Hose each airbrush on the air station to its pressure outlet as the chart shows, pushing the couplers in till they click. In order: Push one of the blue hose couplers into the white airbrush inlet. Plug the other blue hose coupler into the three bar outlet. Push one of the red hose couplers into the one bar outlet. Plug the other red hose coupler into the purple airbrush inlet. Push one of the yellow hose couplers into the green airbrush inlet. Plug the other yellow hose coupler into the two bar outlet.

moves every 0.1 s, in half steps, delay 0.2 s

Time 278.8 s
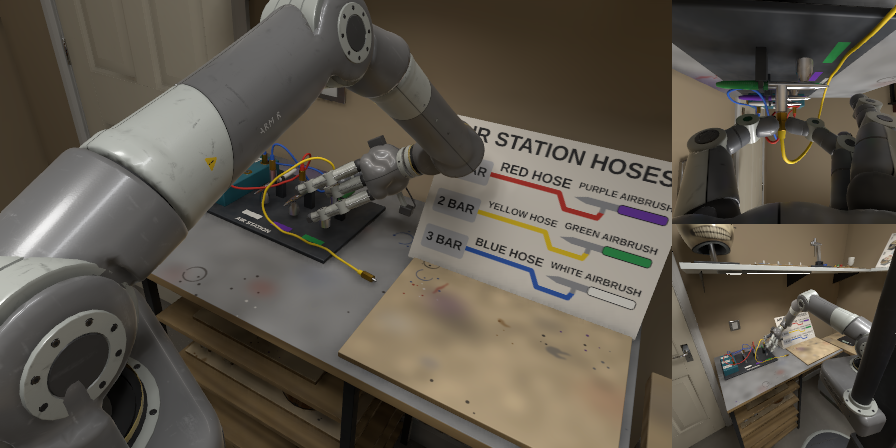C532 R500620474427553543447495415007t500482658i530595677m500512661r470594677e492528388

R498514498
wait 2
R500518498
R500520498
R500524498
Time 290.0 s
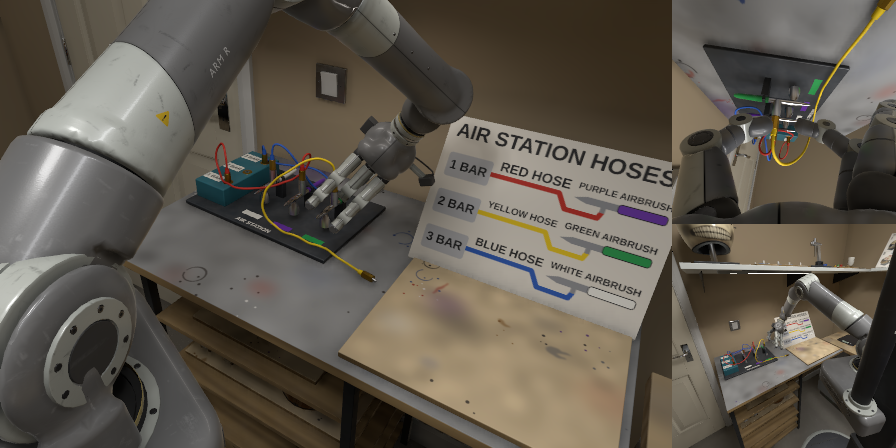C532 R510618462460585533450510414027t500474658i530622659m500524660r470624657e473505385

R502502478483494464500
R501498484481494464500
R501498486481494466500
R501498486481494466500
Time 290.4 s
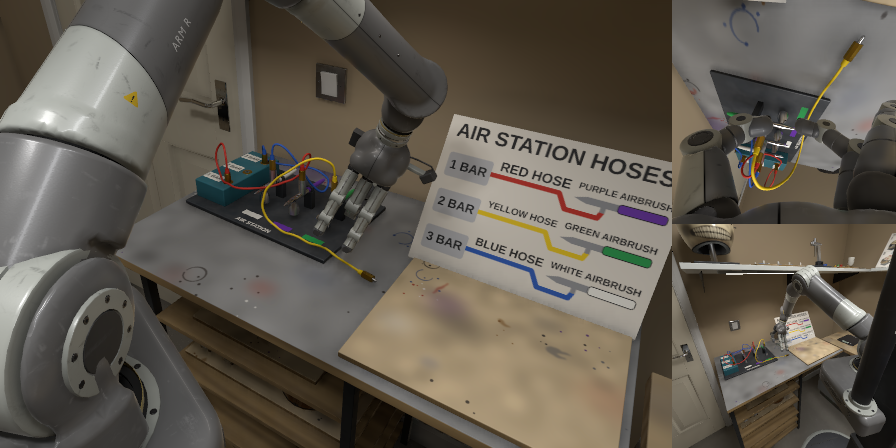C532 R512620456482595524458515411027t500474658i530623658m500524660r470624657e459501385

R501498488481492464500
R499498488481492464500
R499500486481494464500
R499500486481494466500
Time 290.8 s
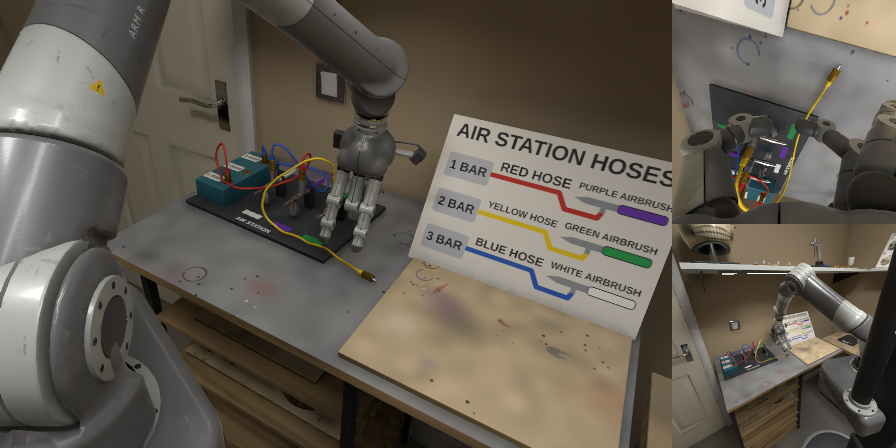C532 R513619452506599511466512407027t500474658i530623658m500524660r470624657e443502388

R499500486481494466500
R501498486481494464500
R497500486481494464500
R490504481481498466500
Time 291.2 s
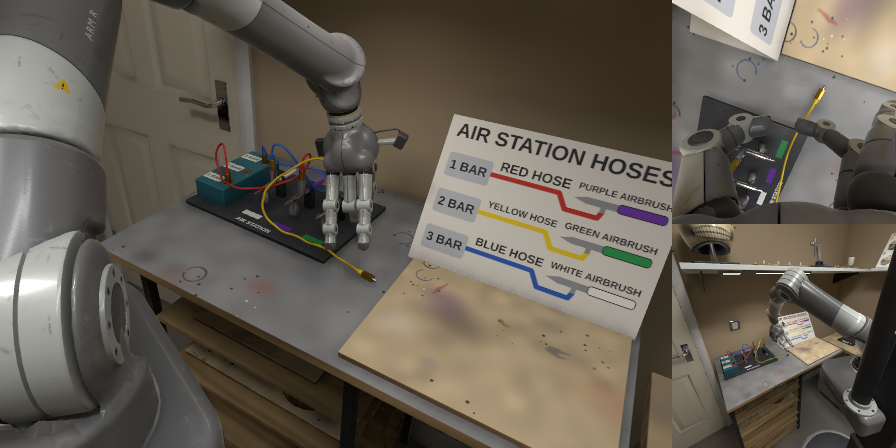C532 R514619449531595498473507404027t500474658i530623658m500524660r470624657e427509390

R482512474478504470500
R471518467476508472500
R465524465476512472500
R461528465476514472500
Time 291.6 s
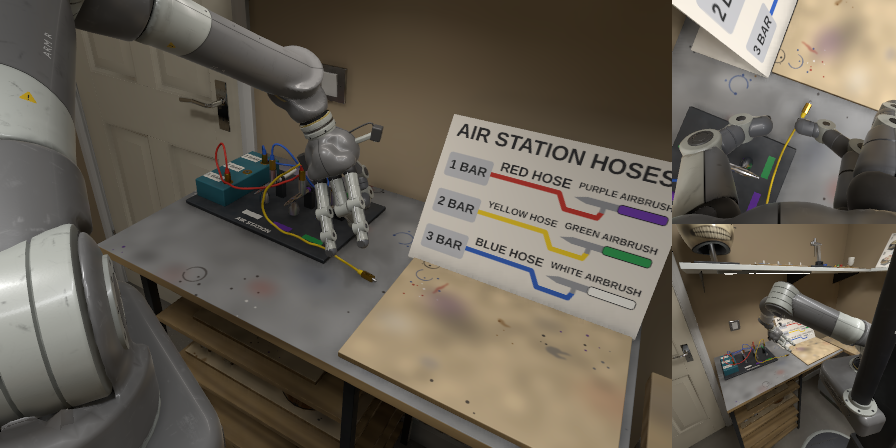C532 R512620444551584485474499403027t500474658i530623658m500524660r470624657e410522391

R468534469476512474500
R480540480478508474500
R489540489482504476500
R492532495487502483500
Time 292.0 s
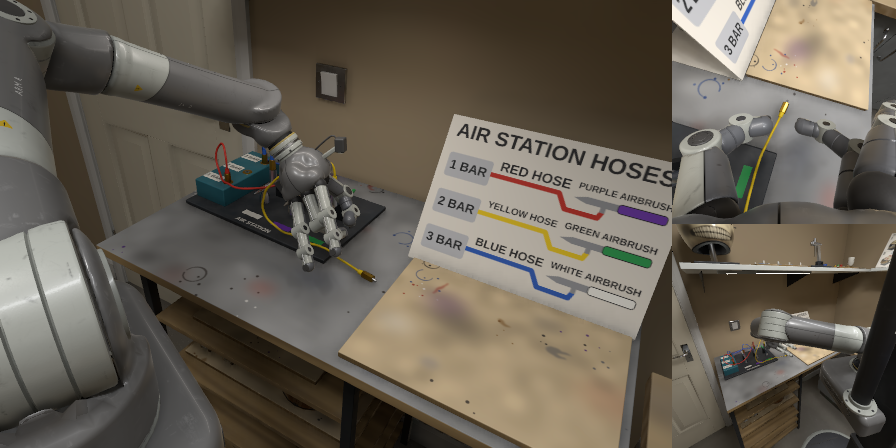C532 R505625436565569467465489407027t500474658i530623658m500524660r470624657e398542392

R498518500493500491500
R500508500
hold
hold
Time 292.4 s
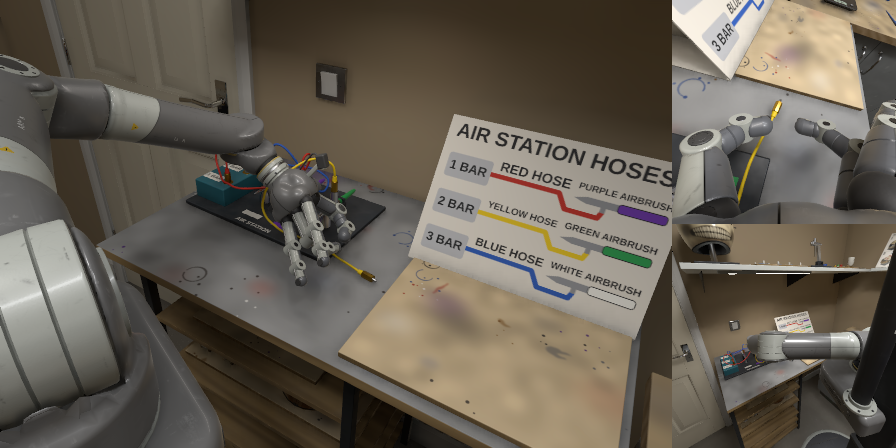C532 R504631436572558461462485409027t500474658i530623658m500524660r470624657e397552392

hold
hold
R508506497e498516500
R519516492e502524502
R531528489e506534504
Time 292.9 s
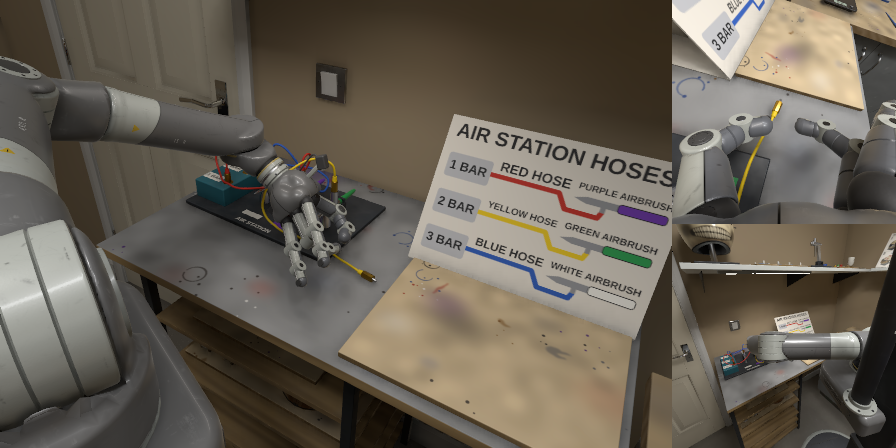C532 R504632435571558461463485409027t500474658i530623658m500524660r470624657e397553392

R541536485500498500500
R544540484
R537538485500498500500e512536505
R523532490e504540500
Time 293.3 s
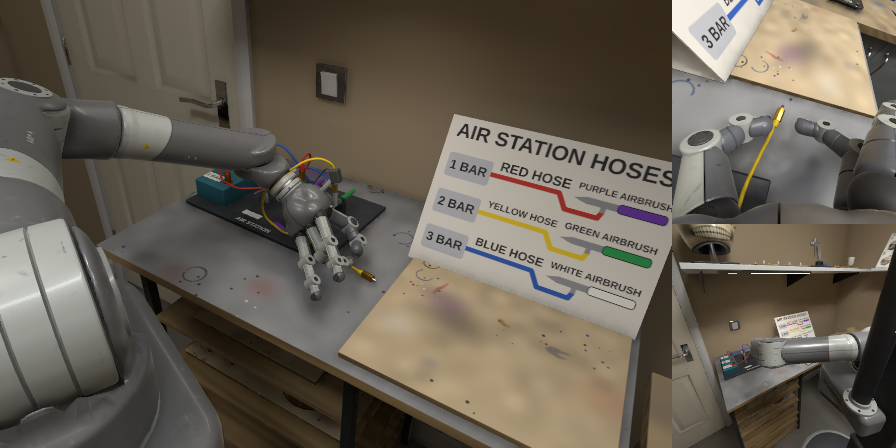C532 R512639432572558461463484408027t500474658i530623658m500524660r470624657e400560394

R512526495e502530498
R506516498e498516496
R502510498
R500506498
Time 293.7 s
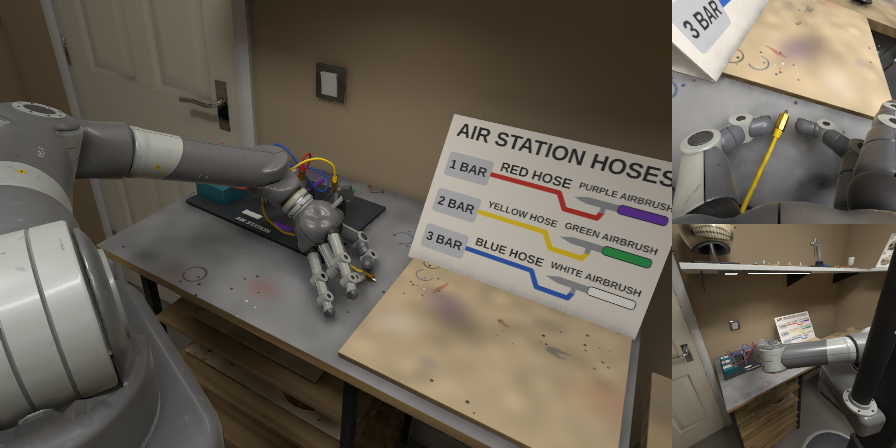C532 R516645431572558462464485408026t500474658i530623658m500524660r470624657e401567394

hold
Rt500499501
hold
Rt500504501i500501498m500496501
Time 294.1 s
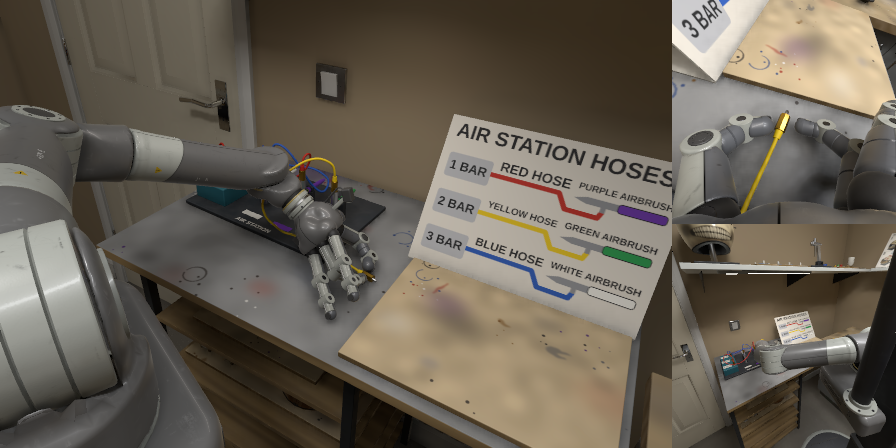C532 R516645431572558463464486408026t500474657i530623658m500524660r470624657e400567394

Rt500505500
Rm500495500
Rt500504500m500495500
Rm500495500
Rt500504500m500495500
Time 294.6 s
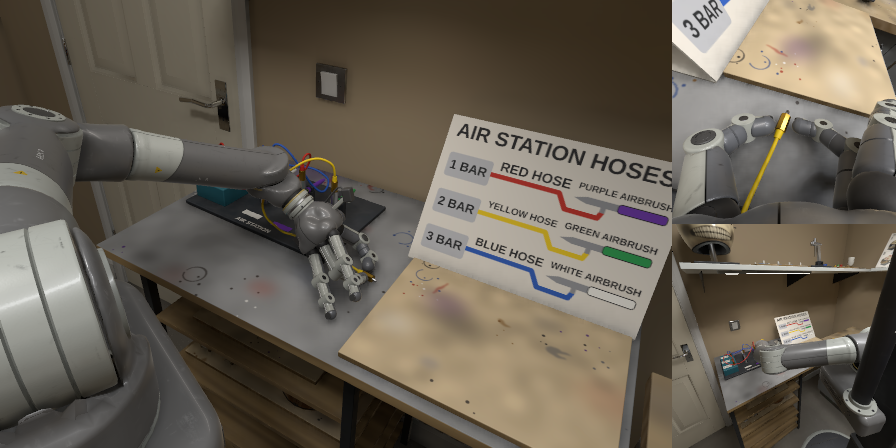C532 R516645431572558463464486408019t500477658i530620662m500519660r470624657e401567394

Rt500504500m500495500
Rt500505500m500499500
Rt500505496i500504497m500490494r500497502
Rt500511492i500501500m500481487r500493506
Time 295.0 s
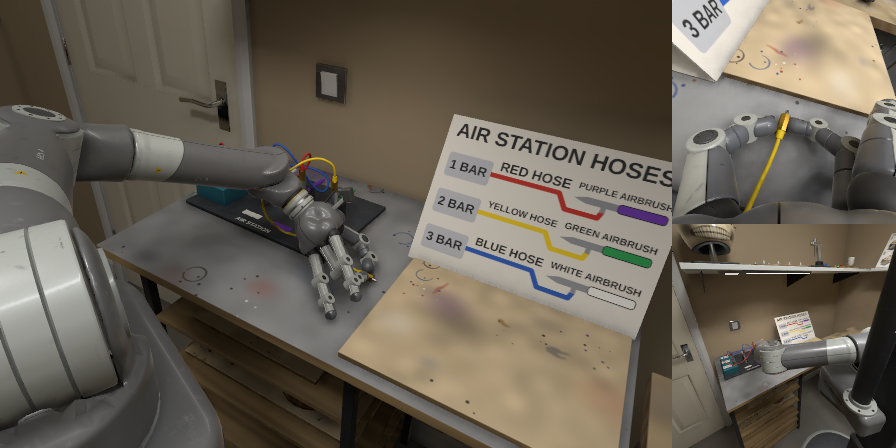C532 R516645431572558462464486408011t500480658i530619662m500514661r470624657e401567394

Rt500515490i500496503m500473481r500493506
R498498498i500491507m500475482r500492506
R500492498t500517491i500492506m500473482r500492506
R500480500t500517490i500496503r500492506
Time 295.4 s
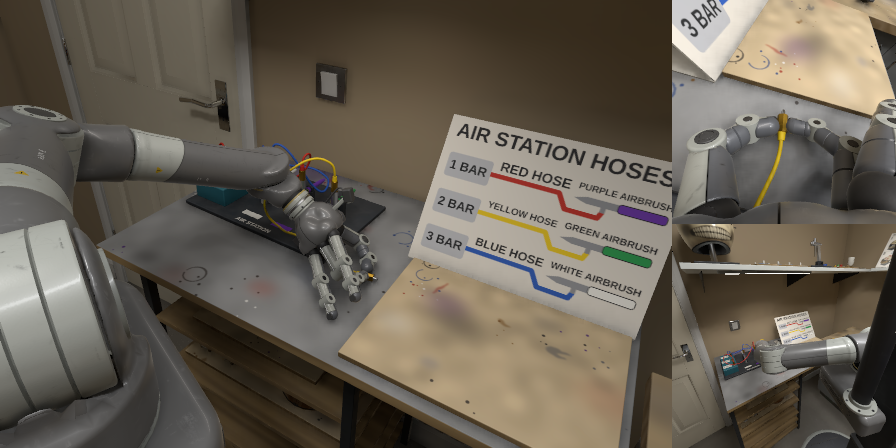C532 R516645431572558462464485408008t500482657i530616664m500513660r470621660e401567394

R500472500i500498501r500492505
R500472500t500514492i500499501m500476484r500492505
R500476500t500510494i500497502m500481488r500492505
R500486500t500507496i500495503m500486492r500492505
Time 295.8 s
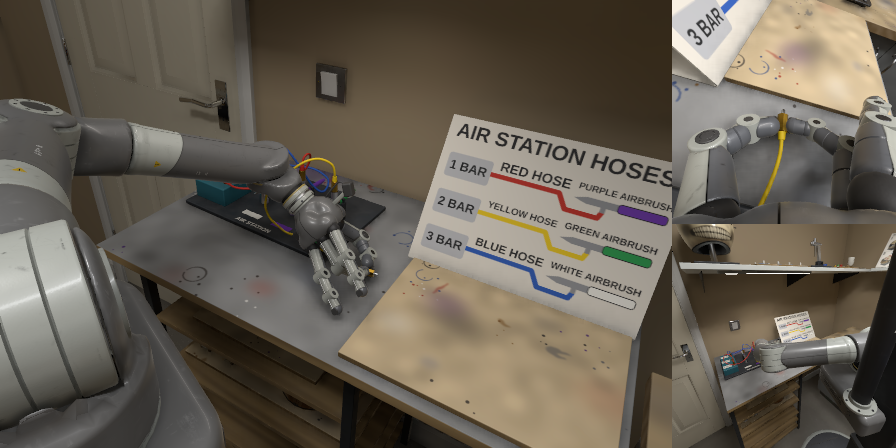C532 R516641431572558462464485408007t500482658i530608670m500513661r470610668e400563394

Ri500498501r500492505
Rr500491504
Ri500499500r500493503
Ri500498501r500495502
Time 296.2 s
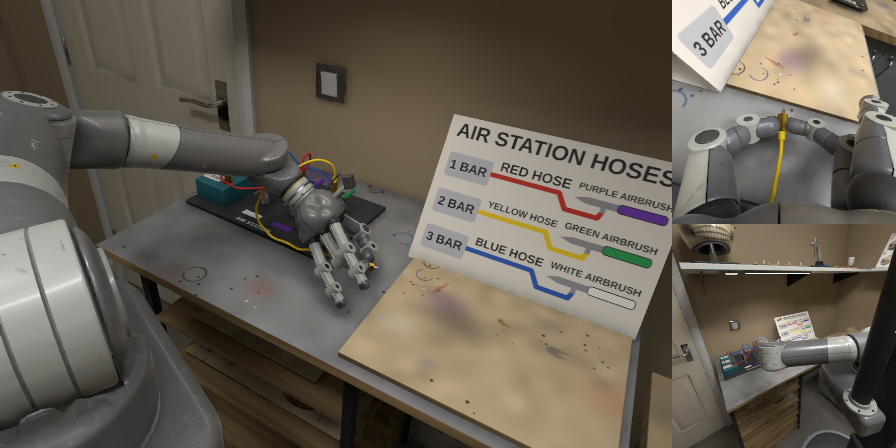C532 R516638431572558462464485408007t500482658i530604672m500513661r470601674e399562394

Ri500497502
Ri500496502
Ri500498501m500486491
hold
